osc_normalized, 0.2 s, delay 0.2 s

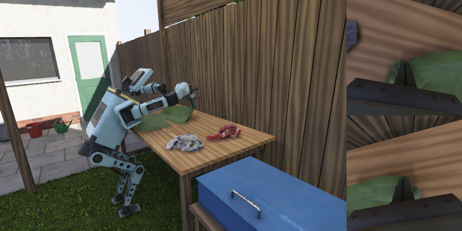R 707 -219 340, 37 0 -93, -2 -100 0, 4. L 654 160 298, 37 -1 -93, -3 -100 1, 3. Base. Camera -330 -1699 776, 46 84 -28, 87 -50 -6

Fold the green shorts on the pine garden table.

[-0.101, 0.008, 0.092, 0.000, 0.000, 0.000, 1.00, -0.058, 0.002, 0.048, 0.000, 0.000, 0.000, 0.99, 0.000, 0.000, 0.000]
